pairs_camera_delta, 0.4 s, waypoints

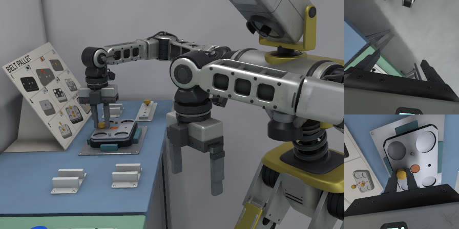R -217 29 1419, 5 95 31, 99 -1 -13, 23. L 45 119 871, 5 95 32, 59 23 -78, 110. Base. Camera 1373, -5 -95 -32

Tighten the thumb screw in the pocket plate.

R: position x=-1 y=+0 z=+0 rotation rx=-2.6 ry=-44.6 rz=-15.0 grip=+15 | L: position x=+0 y=+0 z=+0 | base forward=+0 left=+0 turn_left=+0.0
